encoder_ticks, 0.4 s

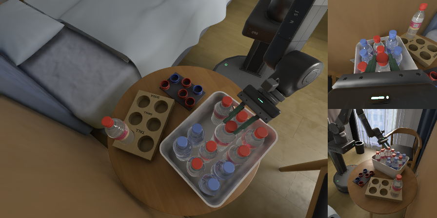R joints -6 50 104 -136 37 -21, 677 23 931, 78 -33 -54, -39 -92 0, 34. Torso joints 483. Camera 899 -9 1450, -28 -32 -90, -54 83 -12
1977,2617,3233,497,2463,1812,34,483

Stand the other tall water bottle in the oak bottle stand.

1973,2591,3237,524,2448,1782,31,483
